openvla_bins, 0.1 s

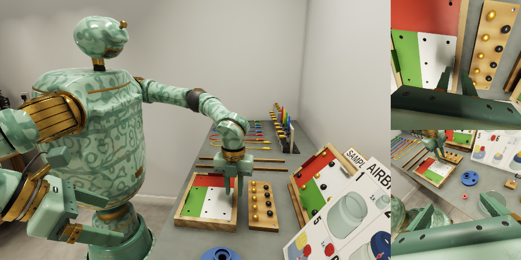R -166 166 409, 67 46 58, 53 24 -81, 110. L 121 191 680, 8 94 34, 94 5 -34, 26. Base. Camera 474, -7 -95 -32

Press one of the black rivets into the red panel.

128 128 128 128 128 128 255 134 126 131 136 156 133 60 128 128 128
